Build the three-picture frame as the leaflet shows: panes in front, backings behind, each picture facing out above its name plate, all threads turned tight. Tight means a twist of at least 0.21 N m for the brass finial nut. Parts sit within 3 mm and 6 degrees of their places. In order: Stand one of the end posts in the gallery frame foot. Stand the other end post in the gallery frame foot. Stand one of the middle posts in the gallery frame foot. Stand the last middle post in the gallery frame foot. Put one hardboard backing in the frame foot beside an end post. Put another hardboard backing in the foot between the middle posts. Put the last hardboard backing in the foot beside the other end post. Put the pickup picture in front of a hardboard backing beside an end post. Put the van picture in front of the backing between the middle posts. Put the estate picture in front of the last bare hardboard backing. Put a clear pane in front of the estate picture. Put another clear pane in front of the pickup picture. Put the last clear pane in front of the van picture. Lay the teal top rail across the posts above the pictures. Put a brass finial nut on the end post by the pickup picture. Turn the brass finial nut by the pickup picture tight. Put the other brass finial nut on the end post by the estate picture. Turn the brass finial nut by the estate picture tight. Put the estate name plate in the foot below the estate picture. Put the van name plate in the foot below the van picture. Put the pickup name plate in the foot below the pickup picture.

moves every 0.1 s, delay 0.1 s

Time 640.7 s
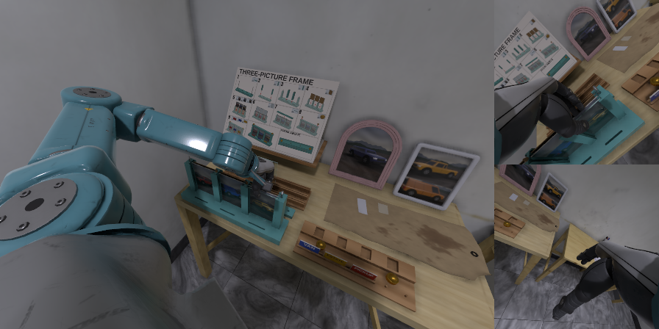C539 R617579217500600500577500564096t515488623i521606624m504606625e592539129 L511606352503600500446502416020t514476624i522441625m503441625e425542341 E551539

L494477519t501495500
L488481537501499499500t501495501
L483489551502499499500t501498500i499500500m500501500
L480496558503500499500t501494498i499504499m500502499
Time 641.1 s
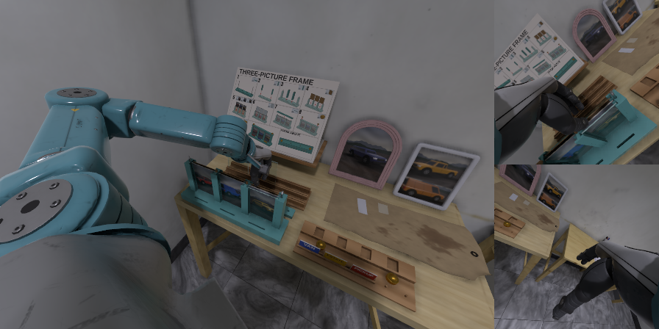C539 R617579217500600500577500564096t515488623i521606624m504606625e592539129 L508599360503600501447502415016t515471624i522440625m505439625e420541338 E551539

L480499560503500500500t500498500i499500500m499500500
L480500560503499500500t500494498i500502499m500501499
L480500560503499499500t501490498i500504499m500502499
L480500560503499499500t500501501i501498501m500499501
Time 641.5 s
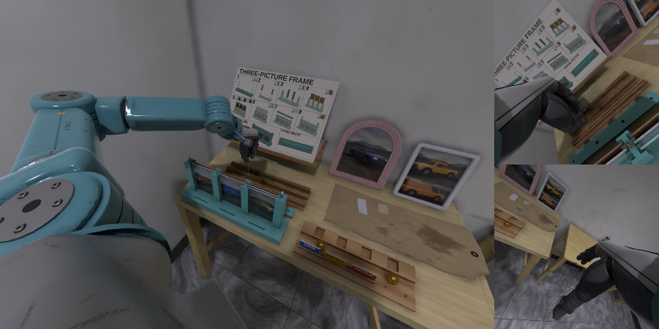C539 R617579217500600500577500564096t515488623i521606624m504606625e592539129 L500598384504600504447505415010t515466624i521441625m504440625e417542336 E551539

L480504557503500499500t500501501i500499501m500500501
L482511552503500500500t499506502i500496501m500498501
L487518539e514499509
L493524521e512498508
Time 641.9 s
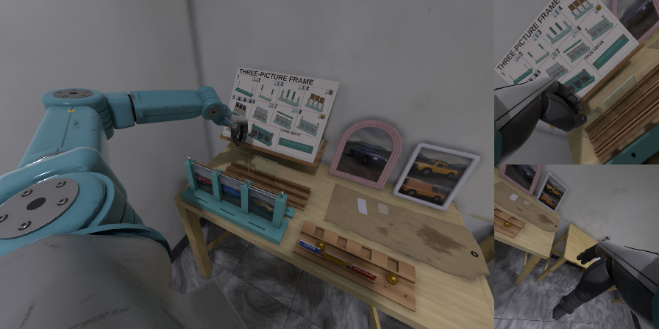C539 R617579217500600500577500564096t515488623i521606624m504606625e592539129 L492600408505600507448509415009t515465624i521441625m504440625e421542339 E551539

L498520508
hold
L500503500
hold
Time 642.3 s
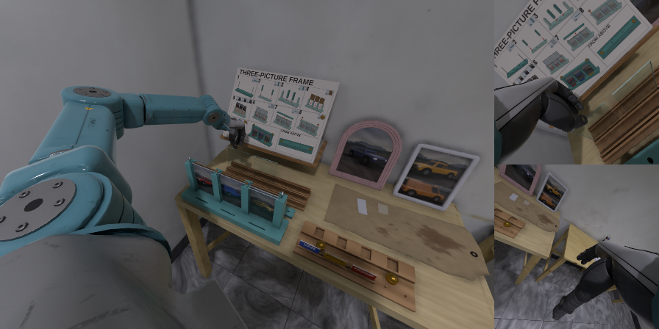C539 R617580217500600500577500564096t515488623i521606624m504606625e592540129 L490608414505600508448509415012t515467624i521440625m504439625e425542341 E551539

hold
L499511499501500499500
L499520499
L498521498
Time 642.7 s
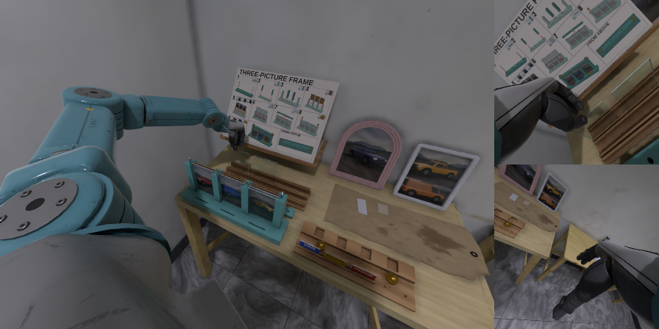C539 R617580217500600500577500564096t515488623i521606624m504606625e592540129 L489611414505599509448510415012t515467625i521440625m504439625e425542341 E551539

L498515497
L499509497
hold
hold
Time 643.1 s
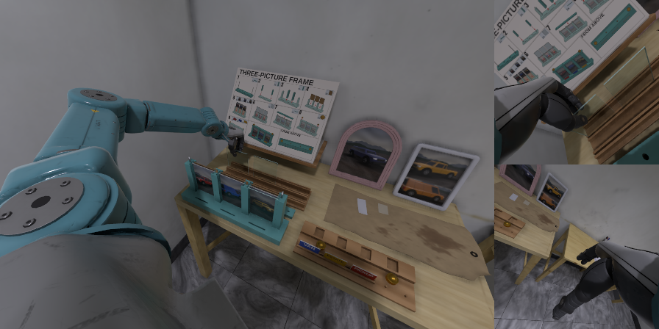C539 R617580217500600500577500564096t515488623i521606624m504606625e592539129 L489616413506599509448511415012t515467625i521440625m504439625e426543341 E551539

hold
Lt502486496i500508497m500508496
hold
Lt502487496i500508497m500508496
Lt502488496i500508497m500507496
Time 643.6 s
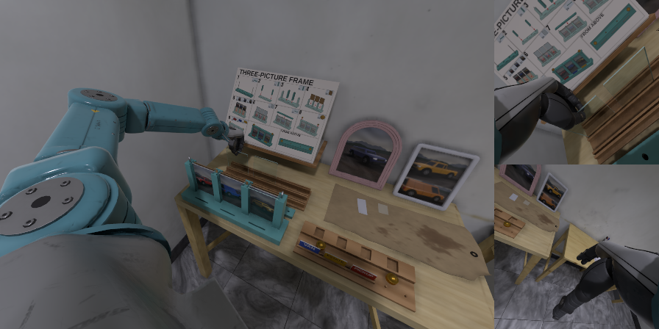C540 R617580217500600500577500564096t515488623i521606624m504606625e592539129 L489616413506599509448510415000t516458622i521444624m504445623e426543341 E551539

Lt502486495m501507496
Lt502485493
hold
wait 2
L500486501497499502500
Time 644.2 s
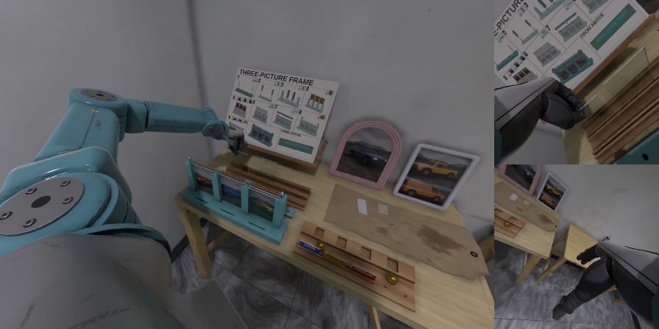C540 R617580217500600500577500564096t515488623i521606624m504606625e592539129 L489616413506599509448510415000t517457622i522445624m505445622e426543341 E551539

L500471501495500503500
L500455500495501503500
L498445498
L498438496
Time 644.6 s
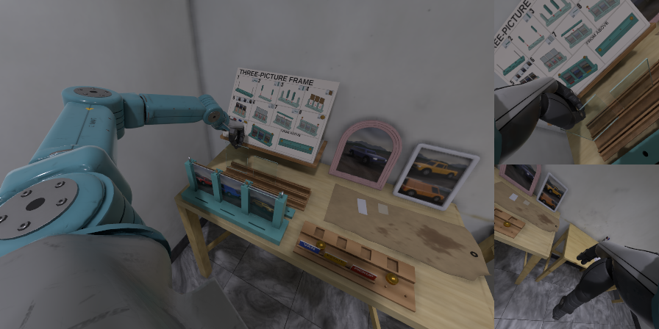C540 R617580217500600500577500564096t515488623i521606624m504606625e592539129 L489606413502600504448505415000t517457622i522444624m505446622e425541341 E551539

L497437494499500499500
L490439487499501499500
L483445479
L472458468e474511481
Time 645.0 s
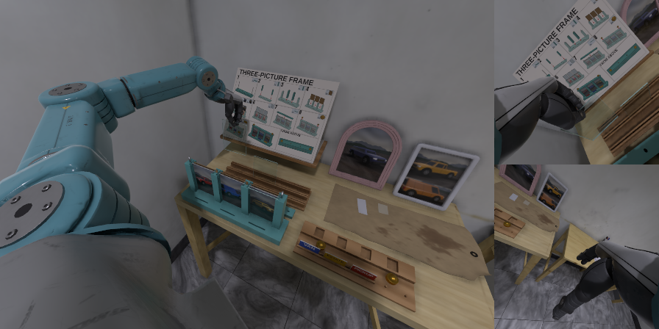C540 R617580217500600500577500564096t515488623i521606624m504606625e592539129 L487580410503600503447504415000t517457622i522444624m505446622e420539338 E551539

Re501504501 L464473459500500499500e468521474
L459487454e466529467
L460495453499501499500
L464501459
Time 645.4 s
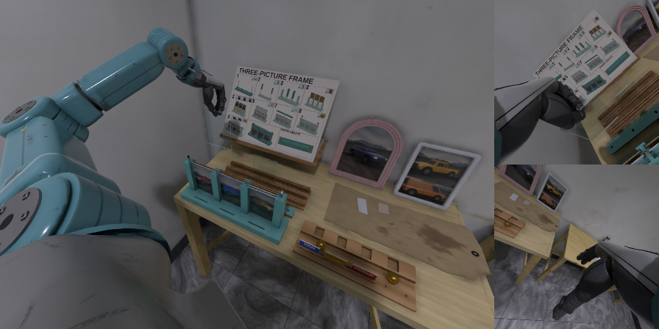C540 R617579217500600500577500564096t515488623i521606624m504606625e591539128 L473566394504600504447505416000t517457622i522444624m505446622e407546327 E551539

L472504467
L483508479
L490510489
L496507496
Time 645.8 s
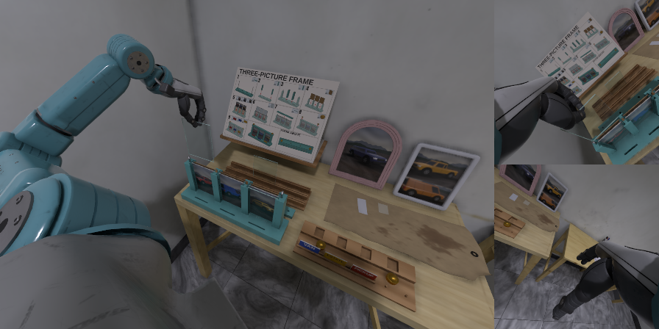C539 R617579217500600500577500564096t515488623i521606624m504606625e592539129 L461568380505600503446505416000t517457622i522444624m505446622e399554315 E551539

hold
L500501500
hold
hold
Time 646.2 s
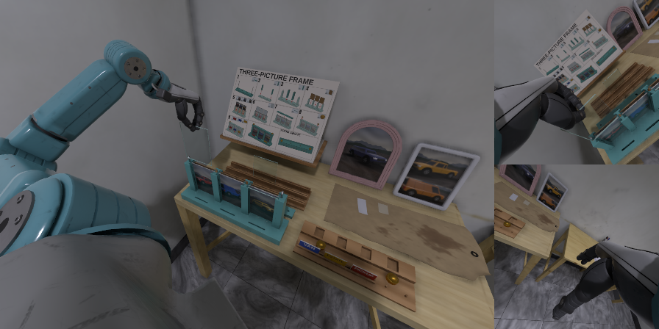C539 R617579217500600500577500564096t515488623i521606624m504606625e592539129 L460569379505600502446504416000t517457622i522444624m505446622e398555314 E551539

L500511500502503499500
L500522500503504498500e496512488
L499522500502503498500
L500515500
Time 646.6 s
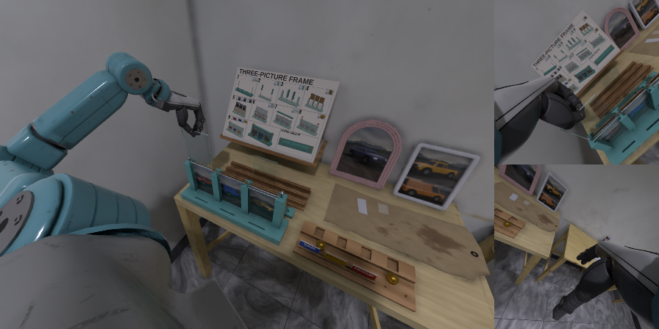C539 R617579217500600500577500564096t515488623i521606624m504606625e592539129 L460575379506600505443507418000t517457622i522444624m505446622e397557311 E551539

L500511500
L500509499
L499506499
hold
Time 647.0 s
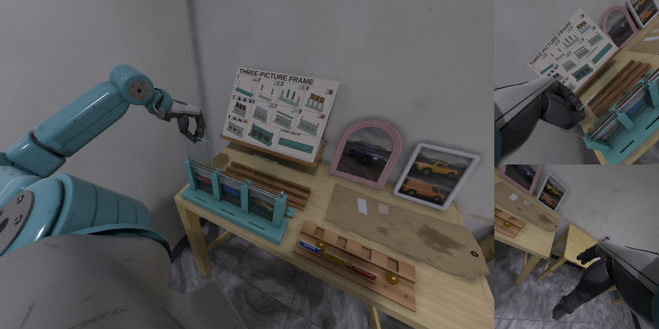C539 R617579217500600500577500564096t515488623i521606624m504606625e592539129 L460579379507600505443508418000t517457622i522444624m505446622e396559309 E551539

hold
hold
L500514500
L500530500e499509492
L500543500e498511489
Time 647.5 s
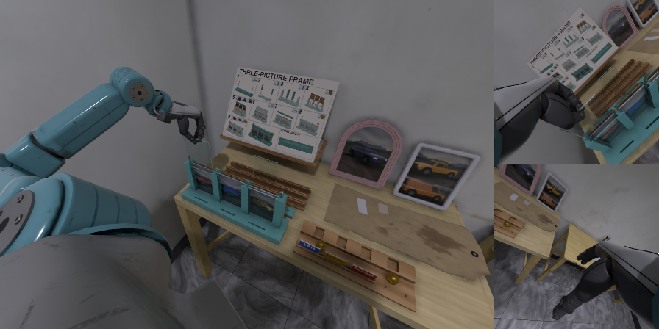C539 R617579217500600500577500564096t515488623i521606624m504606625e592539129 L460582379507600505443508418000t517457622i522444624m505446622e396559308 E551539

L500547500e499510490
L500543499e499507492
L500532499500500500500e500505495
L499522500e500504497
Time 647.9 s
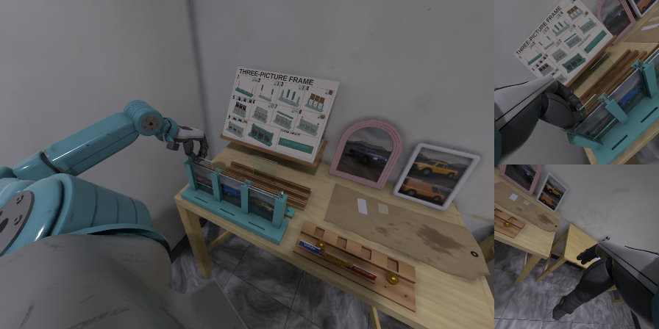C540 R617579217500600500577500564096t515488623i521606624m504606625e592539129 L460600379507600505443508418000t517457622i522444624m505446622e395564304 E551539

L500514500
L500508500
hold
hold
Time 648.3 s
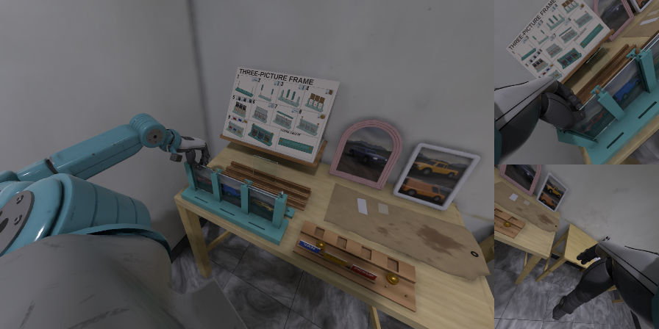C540 R617579217500600500577500564096t515488623i521606624m504606625e592539129 L460607379507600505443508418000t517457622i522444624m505446622e395565303 E551539

hold
Lt499506500i500496500m500495501
Lt500505500i499496500m501495500
Lt500505500i499496500
Lt500507500i500496500m500495501
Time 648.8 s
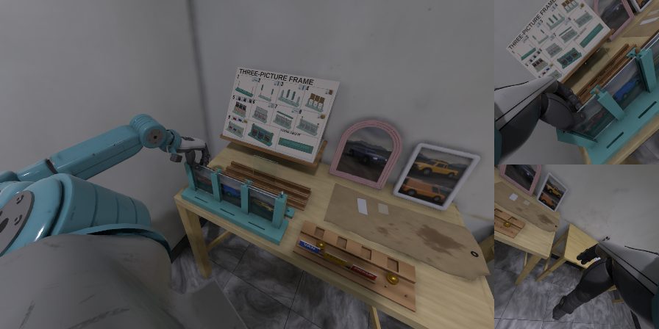C539 R617579217500600500577500564096t515488623i521606624m504606625e592539129 L460607379507600505443508418003t517460622i522442624m505443622e395565303 E551539

Lt498511501i500498500m499497502
Lt497513502i500501501m499500502
Lt497508501i500504500m499502501
Lt498505501i500504500m499502501
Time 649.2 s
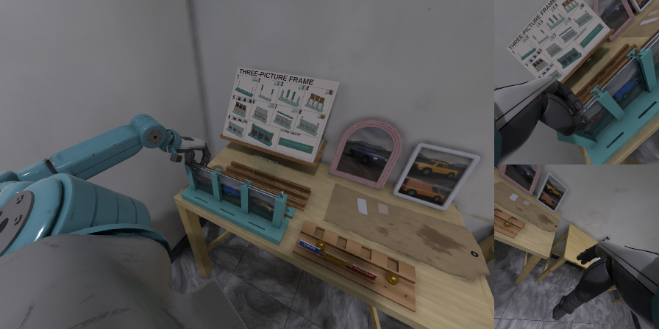C539 R617579217500600500577500564096t515488623i521606624m504606625e592539129 L460607379507600505443508418017t516471623i521439624m505439624e395565303 E551539

Lt499503501i500501501
Lm499500502
Li500498501
hold
Lm500498501
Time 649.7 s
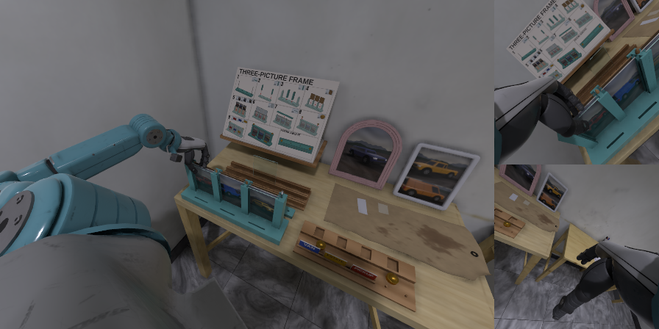C539 R617579217500600500577500564096t515488623i521606624m504606625e592539129 L460607379507600505443508418020t513477624i521441625m504441625e395565303 E551539

L501495501t502493500i500499500m500498500
L504484501
L516478505t501493500
L534480511500499500500t500499500e513488532
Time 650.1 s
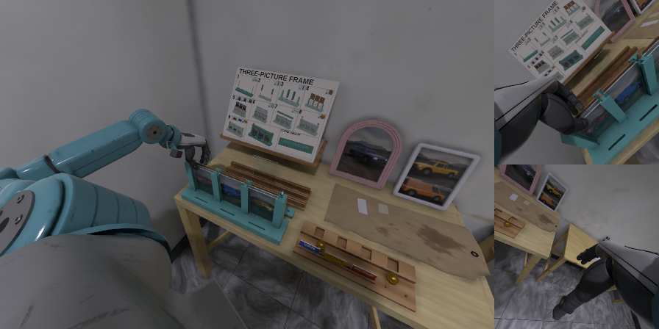C540 R617579217500600500577500564096t515488623i521606624m504606625e592539129 L461602379507600505443508418016t515471624i521440625m504440625e395564304 E551539

L548487517501498500500t500496499i500503499m500501499e521485543
L554494519501498501500t500498500i500499500m501500500
L555498520502498501500t500497500i500501500m500501500e532463550
L557500520502498500500t501492498i500504499m500502499e537456548
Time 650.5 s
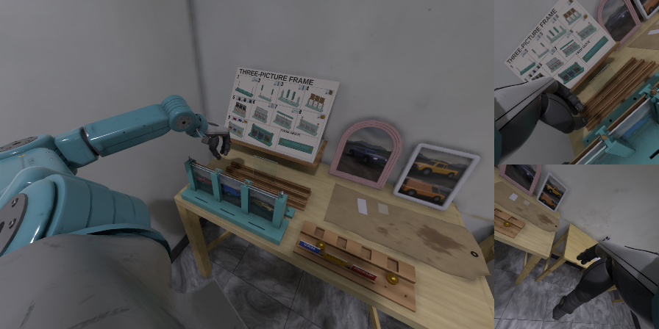C540 R617579217500600500577500564096t515488623i521606624m504606625e592539129 L481598387506600505445508417012t515468624i521440625m504440625e403557320 E551539

L558501519t501487496i499509497m500504498
L558501519501498500500t500501501i500498501m500499501
L554505518e552477531
L549513516502498500500m500497501e551486524
